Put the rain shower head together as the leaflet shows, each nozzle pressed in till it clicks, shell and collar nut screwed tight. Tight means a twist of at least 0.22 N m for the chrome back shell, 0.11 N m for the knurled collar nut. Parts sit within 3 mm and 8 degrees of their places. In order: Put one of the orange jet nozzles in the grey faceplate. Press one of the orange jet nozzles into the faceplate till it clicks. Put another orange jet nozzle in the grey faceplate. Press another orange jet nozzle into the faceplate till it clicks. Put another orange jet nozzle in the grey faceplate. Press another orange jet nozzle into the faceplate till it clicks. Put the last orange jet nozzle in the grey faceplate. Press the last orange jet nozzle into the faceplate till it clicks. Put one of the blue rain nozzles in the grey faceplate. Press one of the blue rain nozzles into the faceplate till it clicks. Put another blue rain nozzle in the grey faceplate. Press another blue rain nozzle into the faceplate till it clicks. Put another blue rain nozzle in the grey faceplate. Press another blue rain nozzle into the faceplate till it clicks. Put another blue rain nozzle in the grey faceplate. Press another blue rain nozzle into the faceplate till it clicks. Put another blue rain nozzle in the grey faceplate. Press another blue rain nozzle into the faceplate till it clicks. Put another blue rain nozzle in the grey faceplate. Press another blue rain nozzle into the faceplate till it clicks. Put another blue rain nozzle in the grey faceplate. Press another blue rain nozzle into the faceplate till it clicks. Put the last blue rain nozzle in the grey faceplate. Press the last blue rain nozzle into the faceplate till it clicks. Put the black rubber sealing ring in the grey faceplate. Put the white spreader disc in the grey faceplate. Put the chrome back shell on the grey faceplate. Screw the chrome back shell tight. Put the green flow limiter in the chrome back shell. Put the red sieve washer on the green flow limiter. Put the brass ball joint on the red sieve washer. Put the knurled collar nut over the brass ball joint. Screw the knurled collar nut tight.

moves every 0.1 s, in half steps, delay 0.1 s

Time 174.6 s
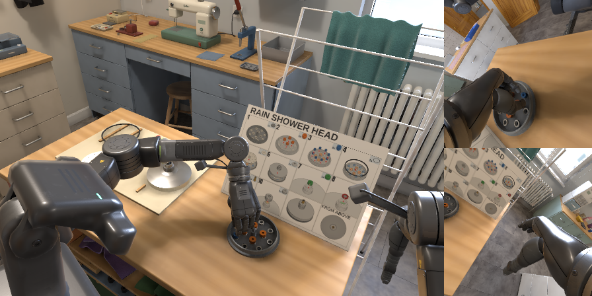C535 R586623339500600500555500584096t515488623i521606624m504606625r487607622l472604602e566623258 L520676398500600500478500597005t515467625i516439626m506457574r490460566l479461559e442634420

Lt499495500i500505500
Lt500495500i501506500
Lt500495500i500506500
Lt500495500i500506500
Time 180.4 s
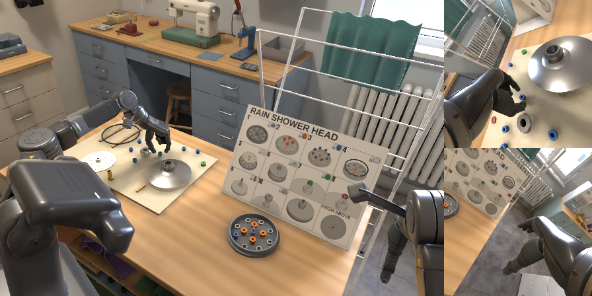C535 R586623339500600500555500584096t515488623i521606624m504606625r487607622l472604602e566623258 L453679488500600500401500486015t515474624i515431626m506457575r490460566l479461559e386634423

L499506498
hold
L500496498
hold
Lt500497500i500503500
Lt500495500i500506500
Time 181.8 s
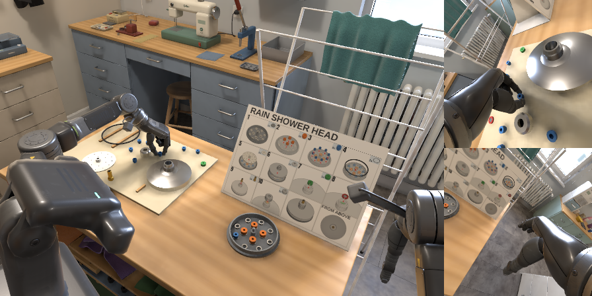C535 R586623339500600500555500584096t515488623i521606624m504606625r487607622l472604602e566623258 L453680488500600500401500486004t515467625i516441626m506457574r490460566l479461559e386634423

L501454496500504500500t501496499m500500497l500500497
L510432486500510500500m500500497r500500497
L521422472500516500500
L547430444500518500500e508474500
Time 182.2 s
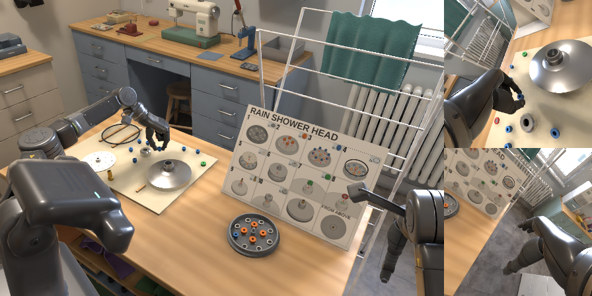C535 R586623339500600500555500584096t515488623i521606624m504606625r487607622l472604602e566623258 L454670486500600500400500491004t515468624i516441626m506456571r490460562l479461556e388631424

L570448417500518500500e500480498
L586470398500518500500e502488500
L590490395500518500500e512494503
L592498395498518500500
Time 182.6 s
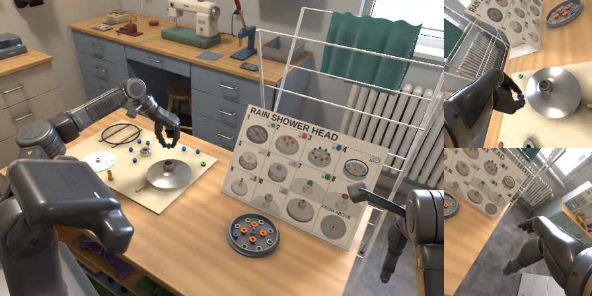C535 R586623339500600500555500584096t515488623i521606624m504606625r487607622l472604602e566623258 L468662469500600500400500505004t515467624i516441626m506456570r490460562l479461556e388628423

L594496396498518500500
L595498400498518500500
L599498401500518500500e558486508
L602498406500518498500
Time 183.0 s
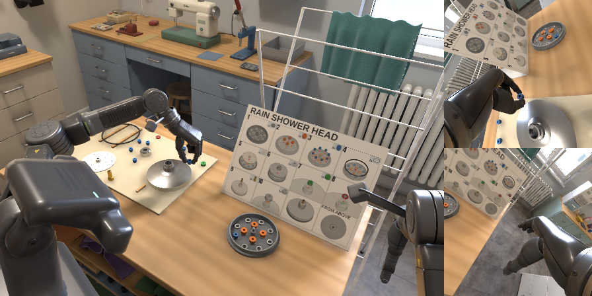C535 R586623339500600500555500584096t515488623i521606624m504606625r487607622l472604602e566623258 L489662448500600500402500518004t515467624i516441626m506456570r490460562l479461556e398626425

L605496409500518498500
L606498413498518500500
L610498416498518500500e602488495
L611500419500518500500e611486487
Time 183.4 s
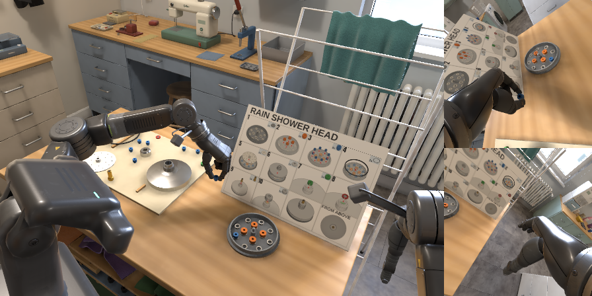C535 R586623339500600500555500584096t515488623i521606624m504606625r487607622l472604602e566623258 L514662427499600499405500532004t515467624i516441626m506456570r490460562l479461556e417624425

L610500423500518498500e608496480
L601514428500518498500e605506475
L585532439500518498500e591518474
L556546458500518498500e565526479
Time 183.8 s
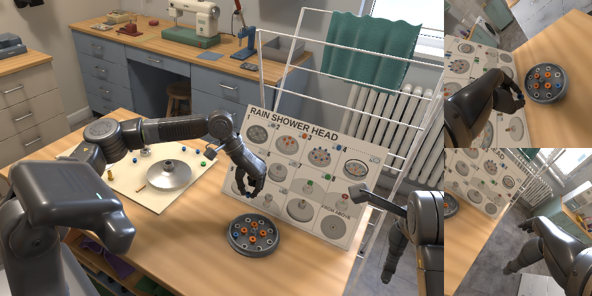C535 R586623339500600500555500584096t515488623i521606624m504606625r487607622l472604602e566623258 L533664414499600500410499543004t515467624i516441626m506456570r490460562l479461556e438624420

L529556476500516498500
L508548494500512498500
L500534500
L498516500
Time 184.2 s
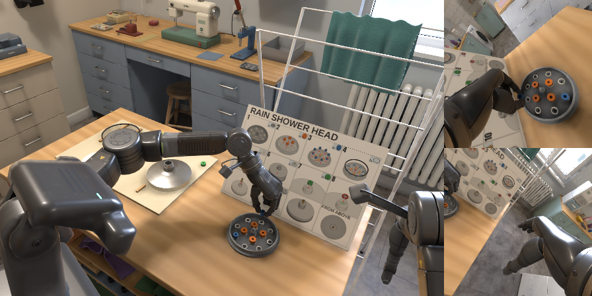C535 R586623339500600500555500584096t515488623i521606624m504606625r487607622l472604602e566623258 L540675410500600500415500552004t515467624i516441626m506456570r490460562l479461556e443630419

L498504500500502500500
L496500499
hold
hold
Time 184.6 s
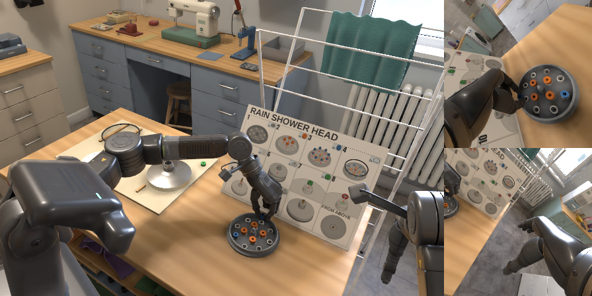C535 R586623339500600500555500584096t515488623i521606624m504606625r487607622l472604602e566623258 L539676410500600500415500553004t515467624i516441626m506456570r490460562l479461556e444631419

hold
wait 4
L495498503
hold
hold
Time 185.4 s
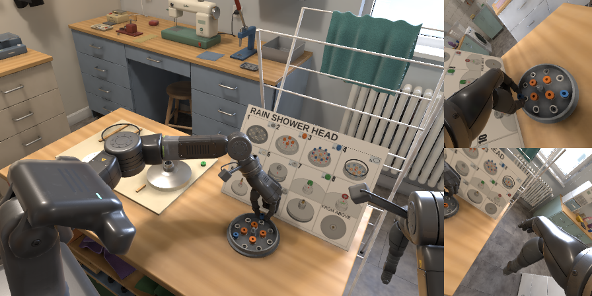C535 R586623339500600500555500584096t515488623i521606624m504606625r487607622l472604602e566623258 L539676410500600500415500553004t515467624i516441626m506456570r490460562l479461556e443631419

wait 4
L499506498
L499514498500498498500
L499516498
L498510500
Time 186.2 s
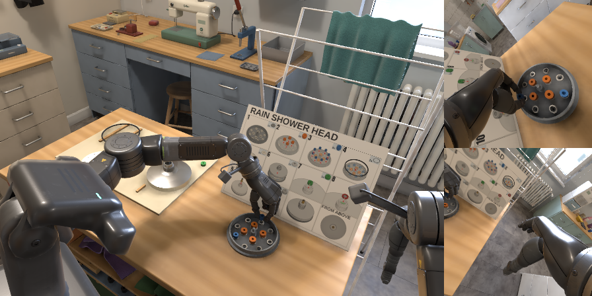C535 R586623339500600500555500584096t515488623i521606624m504606625r487607622l472604602e566623258 L539679410500600500415500552004t515467624i516441626m506456570r490460562l479461556e443632419

L498508500
L498508500
hold
hold
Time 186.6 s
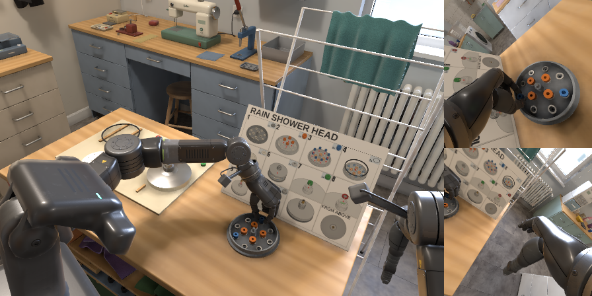C535 R586623339500600500555500584096t515488623i521606624m504606625r487607622l472604602e566623258 L540681410500600500415500552004t515467624i516441626m506456570r490460562l479461556e443634419

L496498499
hold
Lt500497499i500503499m500500499
Lt500499500i500501500
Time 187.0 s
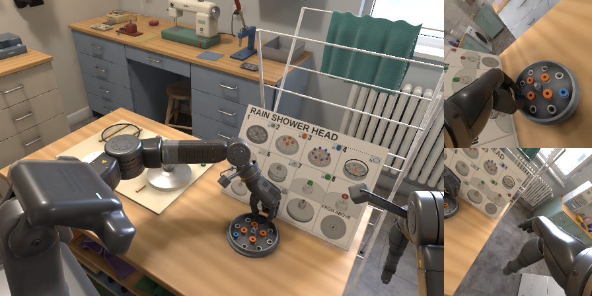C535 R586623339500600500555500584096t515488623i521606624m504606625r487607622l472604602e566623258 L539681410500600500415500552004t515468624i516441626m506456570r490460562l479461556e443634419

Lt500501500i500499500m500500501
Lt500501500i500499500m500500501
Lt500502500i500498500
Lt500503500i499497500
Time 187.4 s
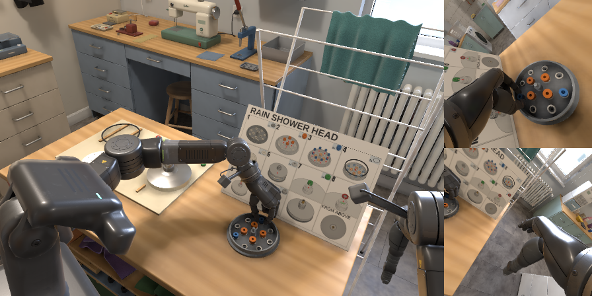C535 R586623339500600500555500584096t515488623i521606624m504606625r487607622l472604602e566623258 L539681410500600500415500552006t515469625i516440626m506456571r490460562l479461556e443634419

Lt500504500i499496500
Lt500502500i499495500m500500501r500500502l500500501
Lm500500502l500500502
Lt500499500i500498500
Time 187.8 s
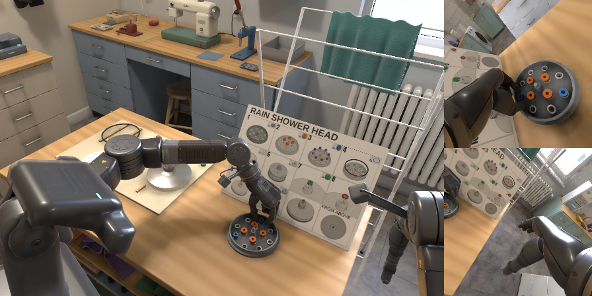C535 R586623339500600500555500584096t515488623i521606624m504606625r487607622l472604602e566623258 L539681410500600500415500552012t515472625i515435626m506456572r490460563l478461557e443634419

Lm500500502r500500502l500500502
L498490500r500500502
L498484501
L494478507m500500501l501500501
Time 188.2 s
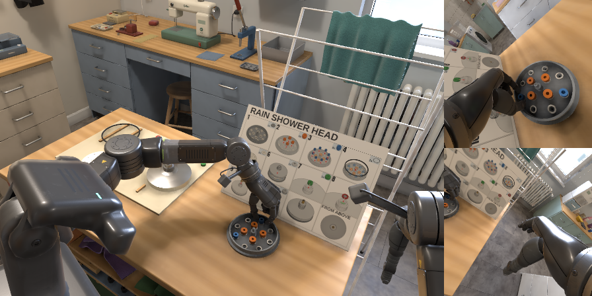C535 R586623339500600500555500584096t515488623i521606624m504606625r487607622l472604602e566623258 L539679410500600500415500552011t515472625i515435626m506456574r490460565l478461559e443633419

L489478510
L490484508
hold
hold
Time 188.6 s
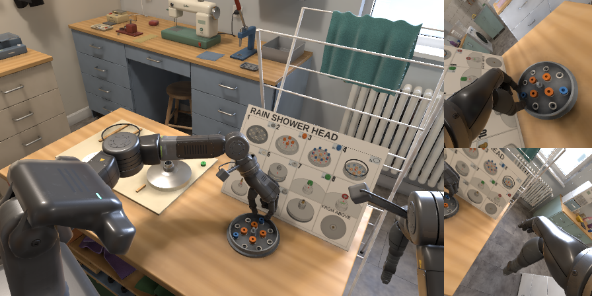C535 R586623339500600500555500584096t515488623i521606624m504606625r487607622l472604602e566623258 L538676411500600500415500552011t515471625i515435626m506456574r490460566l479461560e442632420

hold
hold
L498498500
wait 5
Lt500494500i500507500
hold
Lt500494500i501507500
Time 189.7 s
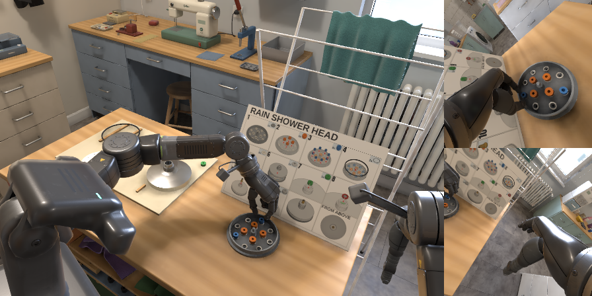C535 R586623339500600500555500584096t515488623i521606624m504606625r487607622l472604602e566623258 L538677411500600500415500552003t515467625i516441626m506456574r490460566l479461560e442632420

Lt500495500i501508500
Lt500495500i501507500
Lt500495500i501507499
L498500500t500494500
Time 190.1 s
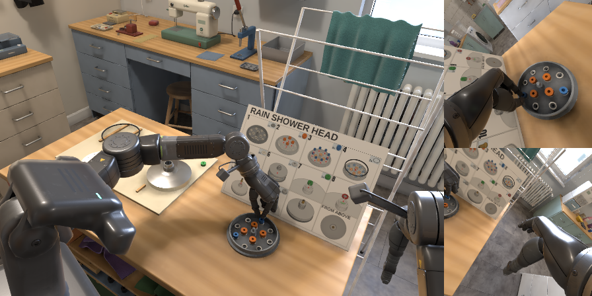C535 R586623339500600500555500584096t515488623i521606624m504606625r487607622l472604602e566623258 L538677411500600500415500552000t515461625i517448626m506456574r490460566l479461560e442632420

L498502500t500497499i500504499
L496508499t501493497i501508497m500500499r500500499l500500499
L496514501t501495498i501506498m500500497r500500497l500500497
L495518503e500504500
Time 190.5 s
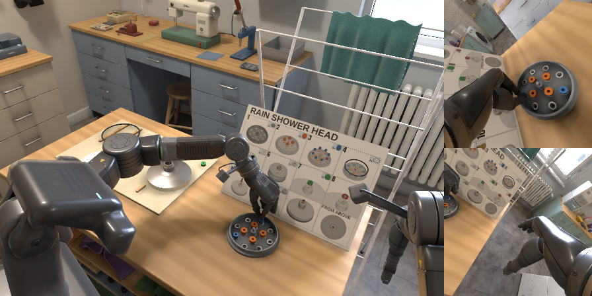C535 R586623339500600500555500584096t515488623i521606624m504606625r487607622l472604602e566623258 L538678411501600500415501552000t515460624i517450625m506456573r490460565l479461559e442633420

L495522503m500500497r500500497l500500497
L495524505m500500497l500499498
L495524505i501503499m500500497r499499498
hold
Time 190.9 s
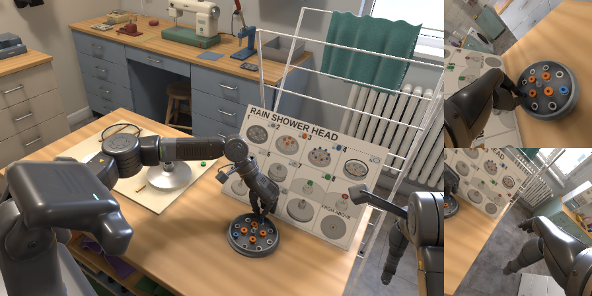C535 R586623339500600500555500584096t515488623i521606624m504606625r487607622l472604602e566623258 L539678411502600500415502552000t515461625i517451625m506456569r490460561l479460555e442633420

Lt501495498
Lt500495498i500502499
L493516502t500497499i500500499
L494506500t500504499i499492501m500500502r500500502l500500501
L496490501501498504500t500511500i498484501m500500505r500501503l501501503
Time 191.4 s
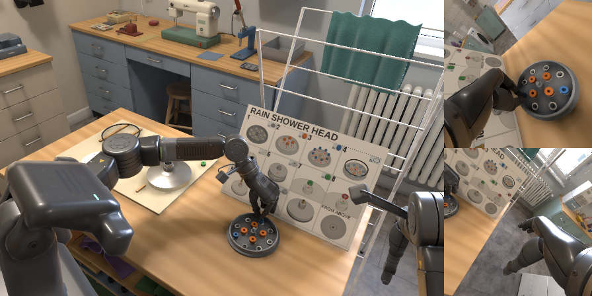C535 R586623339500600500555500584096t515488623i521606624m504606625r487607622l472604602e566623258 L539678411502600499415502552000t515461624i517449625m507456568r490459561l478460555e442633420

L496472499501494502500t500514500i498483501m500500505r500502503
L484454506500484500500t500510500i498485500m500500502r500501503l501501503
L461448523500470500500i499494500m500500502l500500502
L437458544500460500500t500501500e422466522
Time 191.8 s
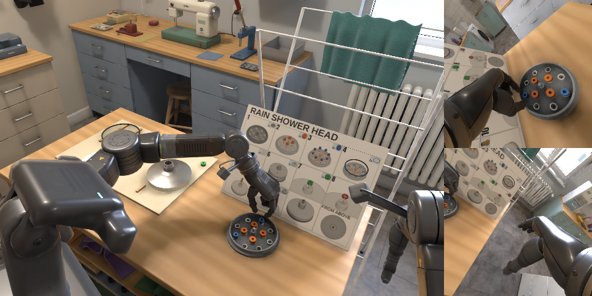C535 R586623339500600500555500584096t515488623i521606624m504606625r487607622l472604602e566623258 L535671414500600500409500542016t515474624i515431625m507456573r490461565l479461559e437628421

L414474563500456500500r500499501e403472523
L400490576500458500500e390484520
L396496579500458500500e391496514
L397498581500458500500e397500507
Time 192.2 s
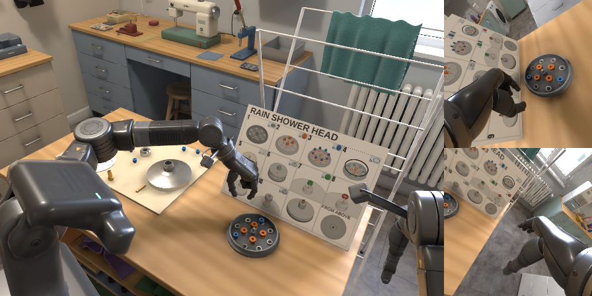C535 R586623339500600500555500584096t515488623i521606624m504606625r487607622l472604602e566623258 L519668426501600500401501516016t515475624i515431626m507456574r490460566l479461560e415624425

L405498583500458500500e413502501
L409498591500456500500e423498495
L416498594500458502500t500499500
L423498602500458502500
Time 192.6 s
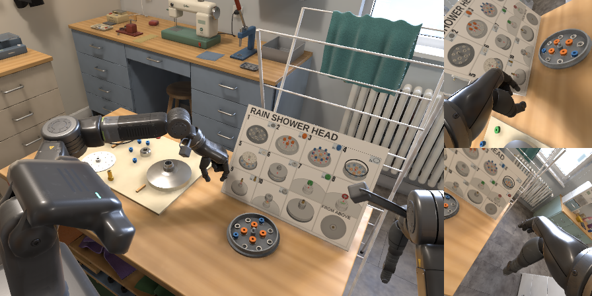C535 R586623339500600500555500584096t515488623i521606624m504606625r487607622l472604602e566622257 L500668445501600500401501485016t515475624i515431626m507456574r490460566l479461560e398624425

L430502606500458502500
L439498612502456500500
L444496614502458500500e496496499
L449498613502458500500
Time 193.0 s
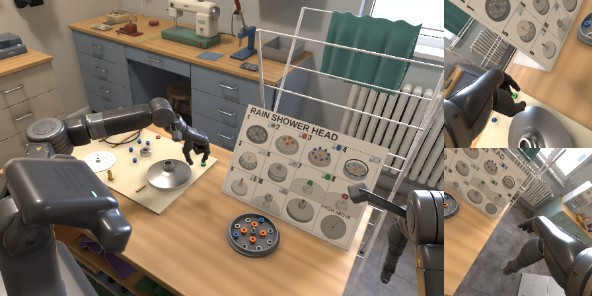C535 R586623339500600500555500584096t515488623i521606624m504606625r487607622l472604602e566623258 L486668468500600500411500455015t515474624i515431626m507456574r490460566l479461560e393625424

L453498612502458500500
L461502599502458500500
L467510580502458500500
L477520560502464500500
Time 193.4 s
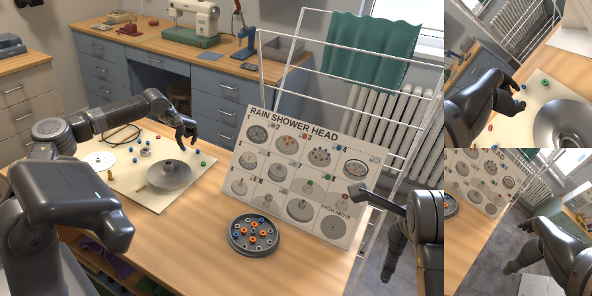C535 R586623339500600500555500584096t515488623i521606624m504606625r487607622l472604602e566623258 L476670492500600499431500428015t515474624i515431626m507456574r490460566l479461560e398625425

L488526532502476500500
L495522513502488500500
L500510502
L500500498
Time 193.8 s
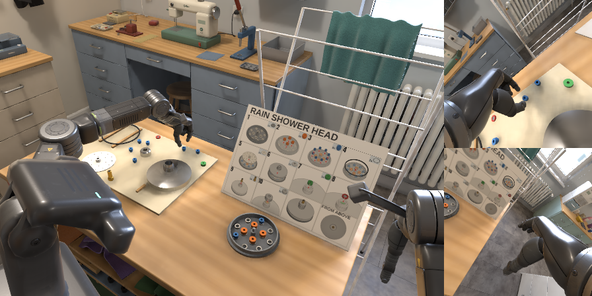C535 R586623339500600500555500584096t515488623i521606624m504606625r487607622l472604602e566623258 L474674497500600500440500420015t515474624i515431626m507456574r490460566l479461560e400627426

hold
hold
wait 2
L501498496
hold
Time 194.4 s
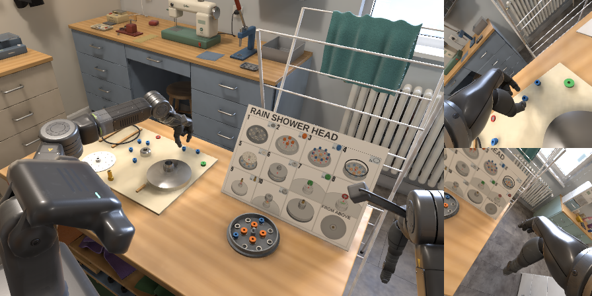C535 R586623339500600500555500584096t515488623i521606624m504606625r487607622l472604602e566623258 L474674497500600500440500420015t515474624i515431626m507456574r490460566l479461560e400627426

L501498496
hold
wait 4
L499512498e504498501
L497526497
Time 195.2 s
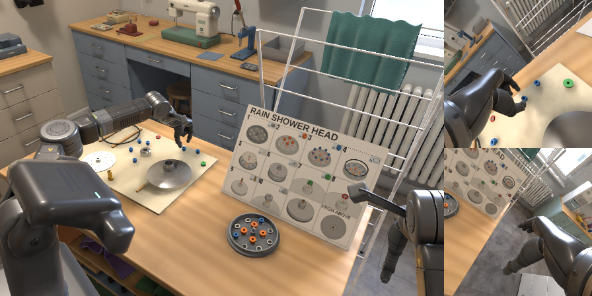C535 R586623339500600500555500584096t515488623i521606624m504606625r487607622l472604602e566623258 L474674497500600500440500420015t515474624i515431626m507456574r490460566l479461560e400627426

L496526499498498500500
L498518500
L500508498500500500500
hold
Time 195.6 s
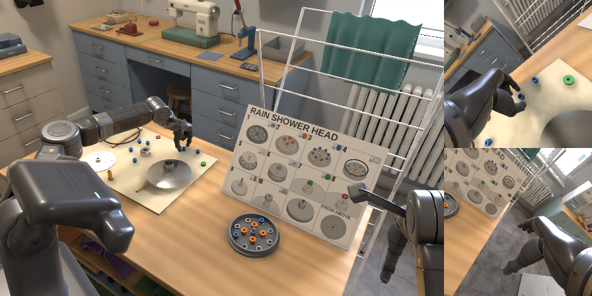C535 R586623339500600500555500584096t515488623i521606624m504606625r487607622l472604602e566623258 L474680497500600499440499420015t515474624i515431626m507456574r490460566l479461560e400628426

hold
hold
Lt500496500i500505500
hold
Lt500496500i500506500
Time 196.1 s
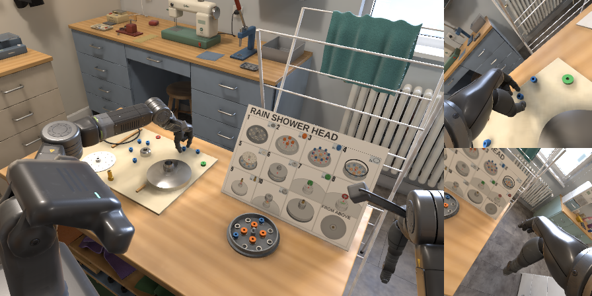C535 R586623339500600500555500584096t515488623i521606624m504606625r487607622l472604602e566623258 L474680497500600500440500420012t515472624i515433626m507456574r490460566l479461560e400628426

Lt500496500i501506500
Li501506500
Lt500497500i501506500
Lt500496500i501506500
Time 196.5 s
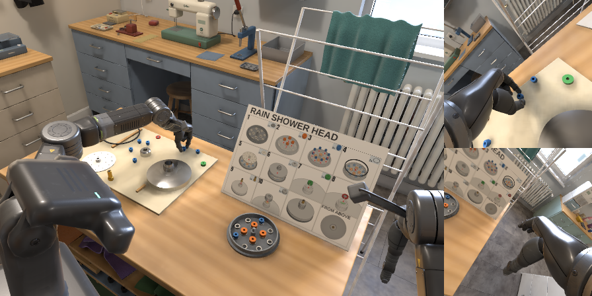C535 R586623339500600500555500584096t515488623i521606624m504606625r487607622l472604602e566623258 L474680497500600500440500420005t515468624i516440626m507456575r490460566l479461560e400628426

Lt500497499i500504498m500500499r500500499l500500499
L499486498500502500500m500500497r500500498l500500498
L499468498500506500500i500504498r500500497l500500497
L505450487500514500500i501503499m500500497r500500497
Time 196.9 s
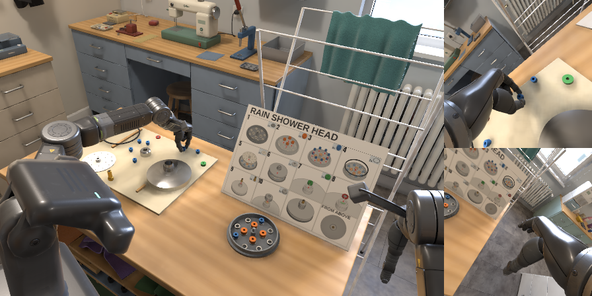C535 R586623339500600500555500584096t515488623i521606624m504606625r487607622l472604602e566623258 L474677497500600500439500421005t515468624i516441625m507456572r490460564l478461558e400627426

L515442465500528500500m500500497r500499498
L529448433500536500500
L542466405500538500500e479488495
L554484386500538500500e481492495
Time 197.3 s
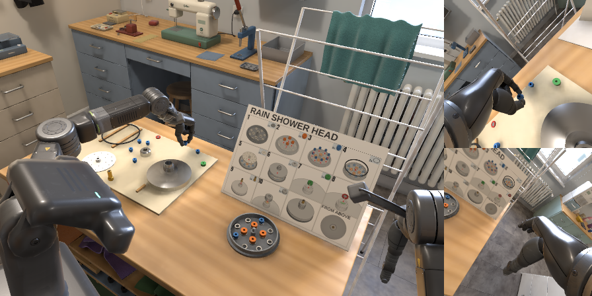C535 R586623339500600500555500584096t515488623i521606624m504606625r487607622l472604602e566623258 L478668488500600500425500434005t515468624i516441625m507456570r490459562l478461557e397625425

L557492378500540500500e490494498
L558496376500540500500e500498500
L557498378498538500500e506496500
L558500376498538500500
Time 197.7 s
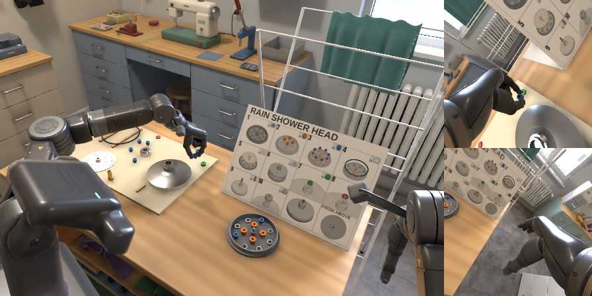C535 R586623339500600500555500584096t515488623i521606624m504606625r487607622l472604602e566623258 L490667463500600501409500458005t515468624i516441625m507456569r490459562l478461557e396624425

L558498376498540500500
L556500376498540500500
L557498378498538500500e540494504
L557498378500538500500e551488503
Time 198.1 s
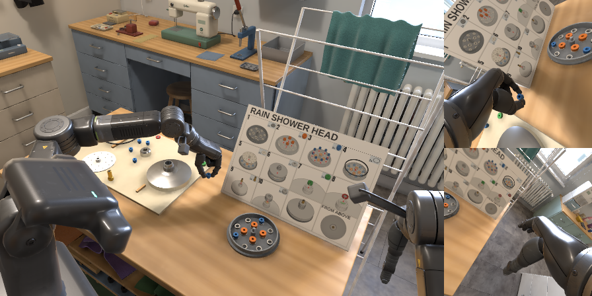C535 R586623339500600500555500584096t515488623i521606624m504606625r487607622l472604602e566623258 L502667437500600500401500485005t515468624i516441625m507456569r490459562l478461557e402623425

L556496378500538500500t501496499i500503499r500500499l501499499e560486501
L556494378498538500500e562492499
L556498378498540500500e571498497
L555502382500540500500e578496493
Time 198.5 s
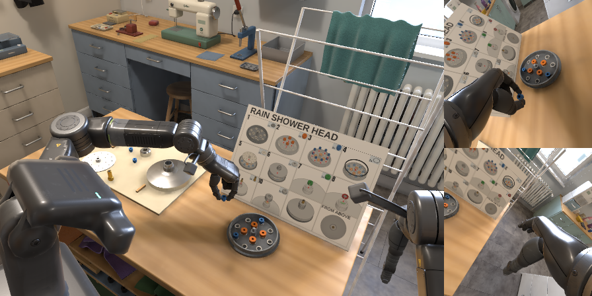C535 R586623339500600500555500584096t515488623i521606624m504606625r487607622l472604602e566623258 L516667409500600500401500517004t515468624i516441625m507456569r490459561l479460556e415621425

L550506391500538500500
L541514409498538500500
L529526435498538500500
L516534461499532498500
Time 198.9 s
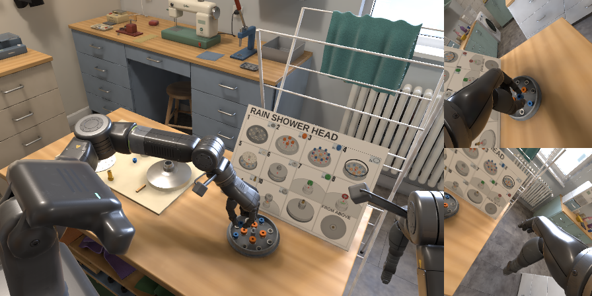C535 R586623339500600500555500584096t515488623i521606624m504606625r487607622l472604602e566623258 L524670391499600500408499540004t515468624i516441625m507456569r490459561l479460556e429623423

L504532483500520498500
L497522497500510500500
L496510501
hold
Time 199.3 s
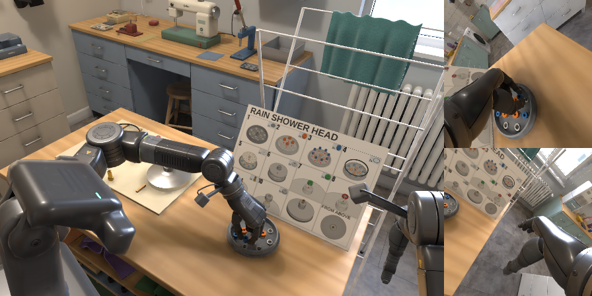C535 R586623339500600500555500584096t515488623i521606624m504606625r487607622l472604602e566623258 L526676387499600500415499552004t515468624i516441625m507456569r490459561l479460556e432627423

hold
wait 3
L498496501
hold
L498498501
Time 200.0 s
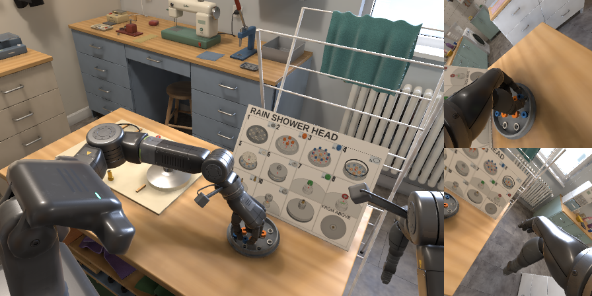C535 R586623339500600500555500584096t515488623i521606624m504606625r487607622l472604602e566623258 L526676388499600500415499552004t515468624i516441625m507456569r490459561l479460556e432627423

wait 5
L496506499500502498500
L496514499
L496516499499502498500e502506500
L498512500
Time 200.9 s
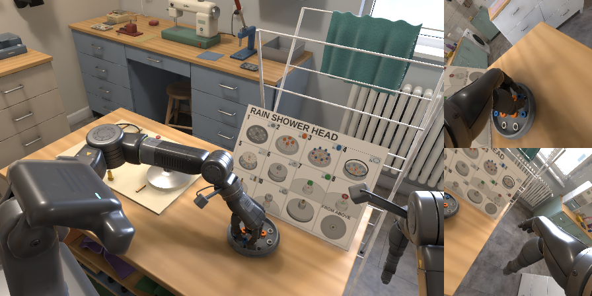C535 R586623339500600500555500584096t515488623i521606624m504606625r487607622l472604602e566623258 L525678388500600500415500553004t515468624i516441625m507456569r490459561l479460556e431629423

L498510500
L498508500
hold
hold
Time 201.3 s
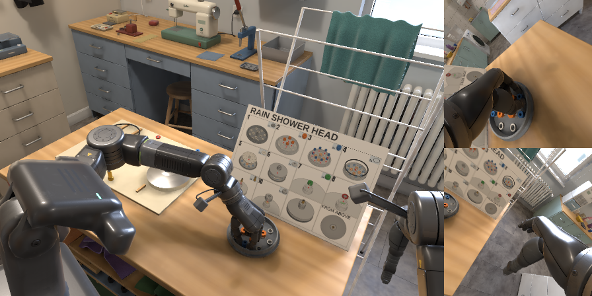C535 R586623339500600500555500584096t515488623i521606624m504606625r487607622l472604602e566623258 L525680388501600499415501553004t515468624i516441625m507456569r490459561l479460556e431629423

hold
Lt500498500i500501500
Lt500501500i500501500
Li500499500
Lt500502500i500498500
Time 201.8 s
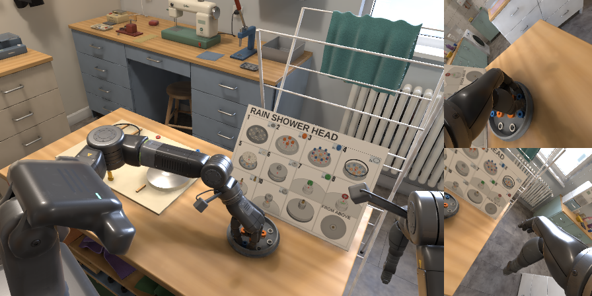C535 R586623339500600500555500584096t515488623i521606624m504606625r487607622l472604602e566623258 L525680388501600500415501553005t515469624i516441626m507456569r490459561l479460556e431629423

Lt500502500i500497500
Lt500503500
Lt500501500i499496500m500500502r500500502l500500501
Ll500501502
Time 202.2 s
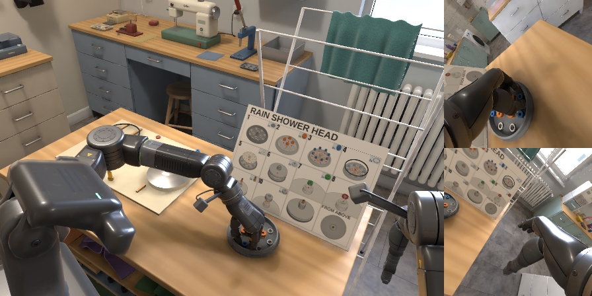C535 R586623339500600500555500584096t515488623i521606624m504606625r487607622l472604602e566623258 L525680388501600500415501553009t515471624i516438626m507456569r490459561l479460556e431629423

Lm500501503l500501503
Lm500500502r500500502
L498496500m499500502r500500502
L498488500l500500501
